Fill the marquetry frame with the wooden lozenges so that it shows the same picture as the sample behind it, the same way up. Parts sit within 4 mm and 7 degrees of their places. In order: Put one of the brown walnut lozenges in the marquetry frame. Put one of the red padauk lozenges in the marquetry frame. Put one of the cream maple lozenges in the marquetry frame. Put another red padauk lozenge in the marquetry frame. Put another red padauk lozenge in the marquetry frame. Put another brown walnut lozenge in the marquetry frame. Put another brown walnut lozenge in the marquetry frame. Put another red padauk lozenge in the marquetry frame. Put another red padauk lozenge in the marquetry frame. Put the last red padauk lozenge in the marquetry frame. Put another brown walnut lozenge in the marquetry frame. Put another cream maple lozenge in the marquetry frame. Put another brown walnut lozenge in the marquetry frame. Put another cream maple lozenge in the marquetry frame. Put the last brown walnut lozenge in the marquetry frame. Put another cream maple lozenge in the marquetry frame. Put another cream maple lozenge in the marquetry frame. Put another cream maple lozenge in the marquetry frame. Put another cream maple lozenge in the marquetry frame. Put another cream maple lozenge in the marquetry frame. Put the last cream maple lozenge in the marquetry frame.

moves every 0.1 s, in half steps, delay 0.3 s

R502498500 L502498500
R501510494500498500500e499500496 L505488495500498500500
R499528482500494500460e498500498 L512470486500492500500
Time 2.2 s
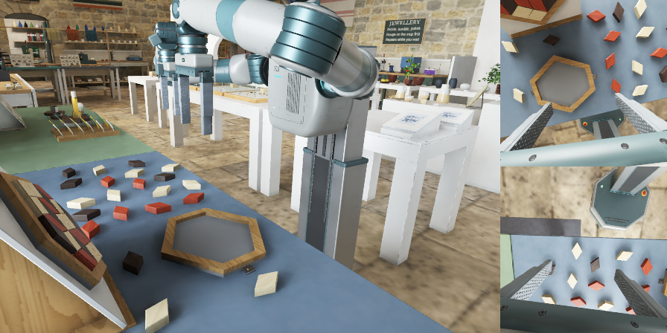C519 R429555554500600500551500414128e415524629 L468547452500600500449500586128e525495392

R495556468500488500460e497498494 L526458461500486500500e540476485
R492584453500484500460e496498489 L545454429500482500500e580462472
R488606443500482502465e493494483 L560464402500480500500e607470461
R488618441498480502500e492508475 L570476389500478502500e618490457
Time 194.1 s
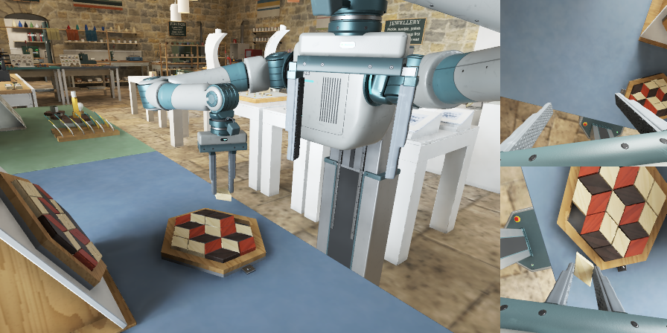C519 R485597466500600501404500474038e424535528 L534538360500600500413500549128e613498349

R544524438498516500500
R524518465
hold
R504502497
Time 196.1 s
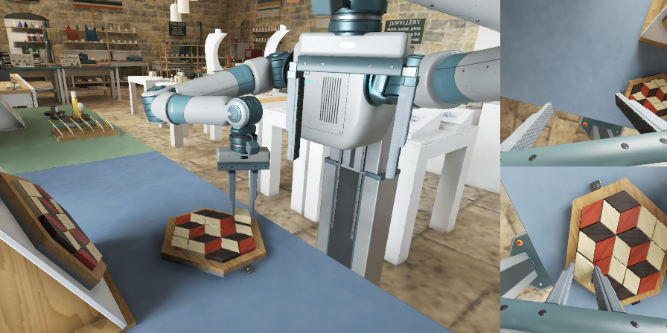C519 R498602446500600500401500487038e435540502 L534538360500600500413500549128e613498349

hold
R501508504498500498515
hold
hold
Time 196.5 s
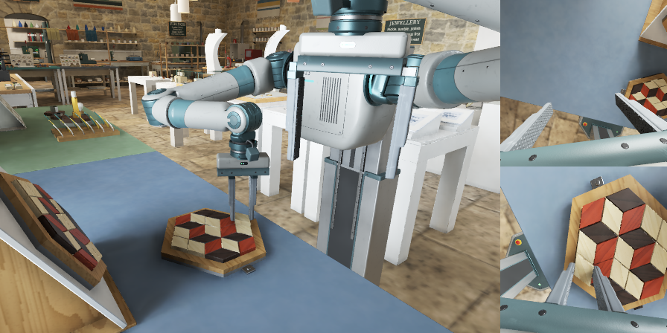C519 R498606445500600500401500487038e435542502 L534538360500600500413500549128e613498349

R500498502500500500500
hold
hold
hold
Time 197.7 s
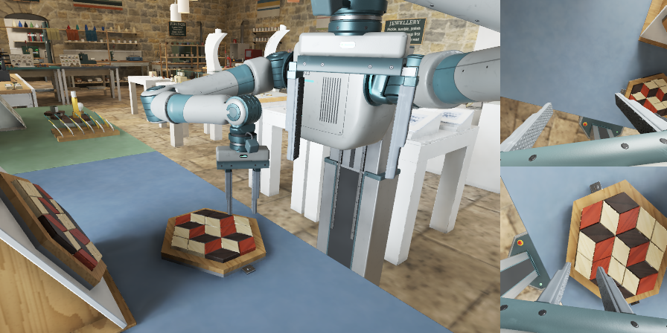C519 R498599445500600500401500487053e435539502 L534538360500600500413500549128e613498349

R454388459e495392495
R440422443e501430496
R430456433
R432484437
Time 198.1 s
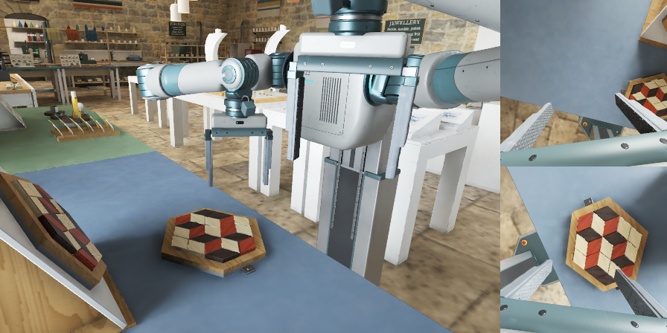C519 R494578442500600500401500487128e433523500 L534538360500600500413500549128e613498349

R444494449
R464498470
hold
hold
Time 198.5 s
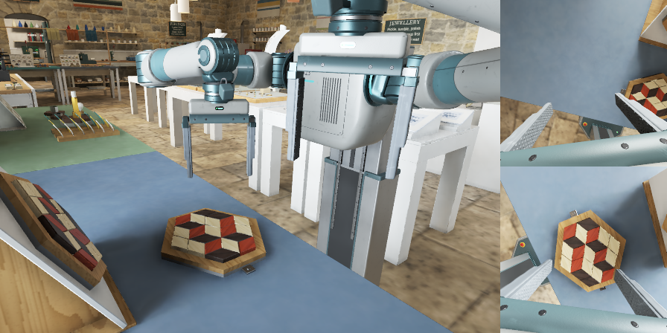C519 R483570431501600500401501487128e433514499 L534538360500600500413500549128e613498349

hold
hold
hold
hold
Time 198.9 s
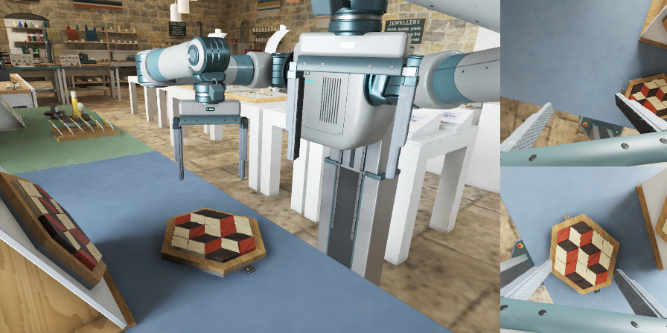C519 R480570428500600500401500487128e433514499 L534538361500600500413500549128e613498349

hold
hold
hold
hold
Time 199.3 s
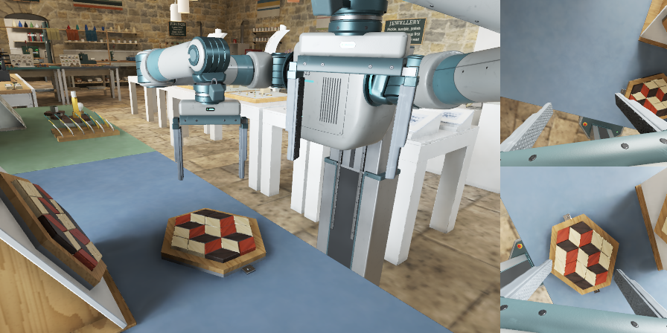C519 R480570428500600500401500487128e433514499 L534538360500600500413500549128e613498349

hold
hold
hold
hold
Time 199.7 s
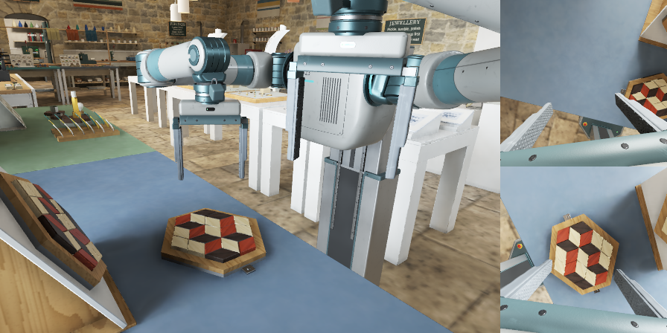C519 R480570428500600500401500487128e433514499 L534538360500600500413500549128e613498349

done
